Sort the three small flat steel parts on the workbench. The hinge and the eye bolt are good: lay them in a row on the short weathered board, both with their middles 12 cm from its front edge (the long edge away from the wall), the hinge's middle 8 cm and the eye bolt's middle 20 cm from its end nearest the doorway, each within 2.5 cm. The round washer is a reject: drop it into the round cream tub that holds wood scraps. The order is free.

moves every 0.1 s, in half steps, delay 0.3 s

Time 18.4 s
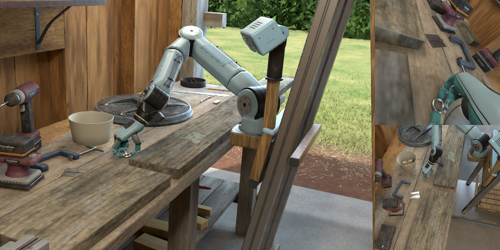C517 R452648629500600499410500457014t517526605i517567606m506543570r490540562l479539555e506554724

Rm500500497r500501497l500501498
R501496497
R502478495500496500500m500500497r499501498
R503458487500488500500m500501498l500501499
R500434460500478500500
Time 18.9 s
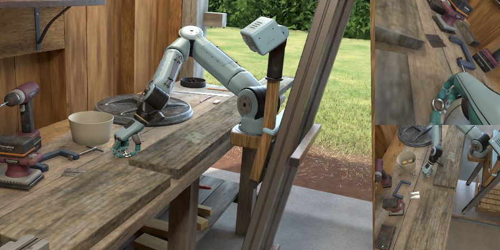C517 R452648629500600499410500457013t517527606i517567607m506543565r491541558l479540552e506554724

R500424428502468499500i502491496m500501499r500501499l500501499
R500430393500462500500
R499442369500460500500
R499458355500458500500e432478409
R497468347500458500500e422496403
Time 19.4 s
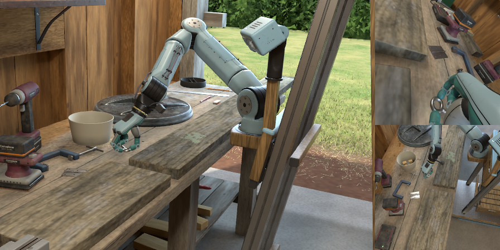C517 R452638621500600500417500444014t517527606i518567608m506545563r490542556l478541551e506543717

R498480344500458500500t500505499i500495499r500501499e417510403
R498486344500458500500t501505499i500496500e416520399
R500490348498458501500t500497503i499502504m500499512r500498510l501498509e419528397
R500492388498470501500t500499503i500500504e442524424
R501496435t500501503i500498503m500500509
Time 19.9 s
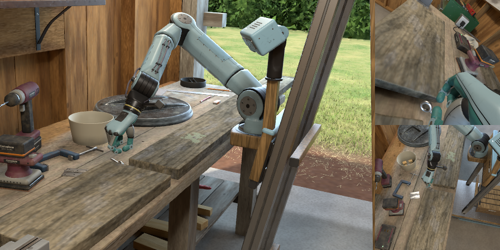C517 R451632589500600501438501421000t518536603i519556604m506545563r490543556l478541551e492541698

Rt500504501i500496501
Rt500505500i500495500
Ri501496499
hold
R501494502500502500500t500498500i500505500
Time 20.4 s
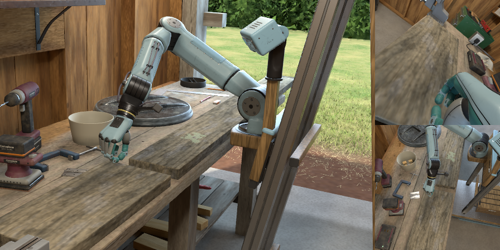C517 R451631578500600500447500415000t518537607i519554609m506544574r490540566l479539560e485544689

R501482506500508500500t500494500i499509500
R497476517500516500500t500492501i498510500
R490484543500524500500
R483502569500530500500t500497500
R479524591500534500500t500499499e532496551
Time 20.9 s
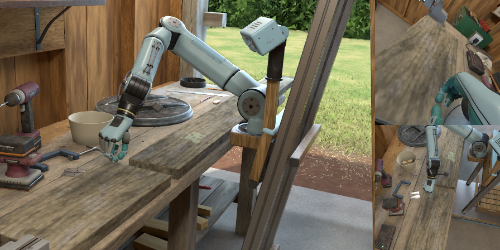C517 R450629579500600500443500418005t518532607i518562608m506544574r490540566l479539560e486542689

R475538602500534500500e527510558
R475546602501534502500e522522561
R479548591501532502500
R483548569501528502500
R489542546500522500500
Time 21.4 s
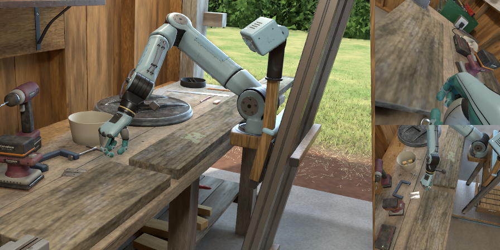C517 R446635597500600500426500433008t518531606i518563608m506544574r490540566l479539560e492541698

R494526523
R498514510
hold
hold
hold
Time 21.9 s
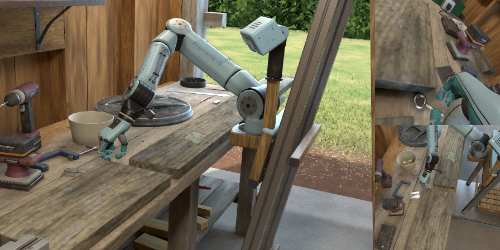C517 R443641604500600499419500442008t518531606i518563608m506544574r490540566l479539560e492546704

hold
R502510499
R502524499
R502536499500498500500
R502538499
R502532499
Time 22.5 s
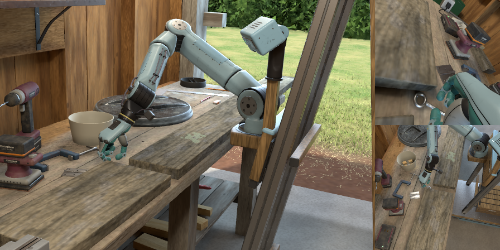C517 R443644604500600500419500442008t518531606i518563608m506544574r490540566l479539560e491548704

R502524499501498502500
R502516499
R503512501t500501500
R503510501t500504501i500497501
R503508501t500504501
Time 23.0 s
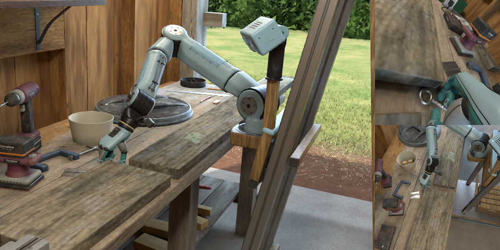C517 R443648604499600500419499441007t518531606i518563607m506544574r490540566l479539560e489553704

R503506501t500504501i500496501
Ri500496501
R503506501i500496501
Rt500502500i500496501
Ri500496501
Rt500502500i500496501
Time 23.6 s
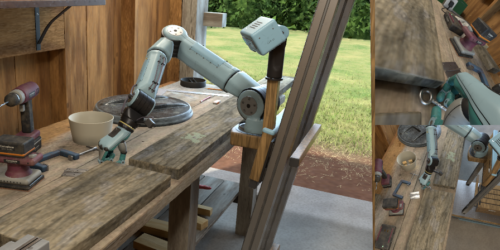C517 R443648604499600500420499441001t518536606i518559607m506544574r490540566l479539560e489553704

Rt500502501i500496501
Rt500500499i500499500l500500499
Rt501503497i501496498m500500497r500500498l500500498
Rt501507495i501493496r500500497l500500497
Ri501493497m500500497r500500497
Rm500500497r500500497l501500497
Rt500506498m500500497r500500497
Rm500500497r500500497l501501498
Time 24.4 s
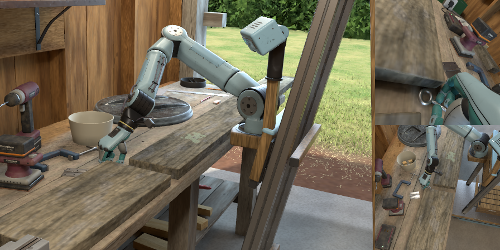C517 R443648604499600500420499441000t518538604i519556606m506544572r490540564l479539558e488553704

Rm500500497r500500497l500500498
Ri501492497m500500497l500500498
R502498499500500500500t501507497m500500497r500501497l500500498
R502496499
R503492501502500499500m500501498l500501498
